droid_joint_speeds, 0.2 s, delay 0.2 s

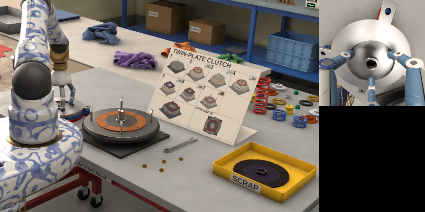R joints -53 56 -14 80 15 46 93, 457 380 43, 0 -1 -100, 51 -86 1, 87, tips 0 -53 147, 43 24 146, -45 25 147. Torso joints 593. Base. Camera -734 -1134 822, 71 60 -37, 66 -75 6

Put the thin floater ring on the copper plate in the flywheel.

[-0.01, -0.11, -0.02, 0.00, -0.02, 0.11, 0.01, 0.00, 0.000, 0.000, 0.000, 0.000, 0.000, 0.000, 0.000, 0.000, 0.000, 0.002, 0.000, 0.000, 0.00]
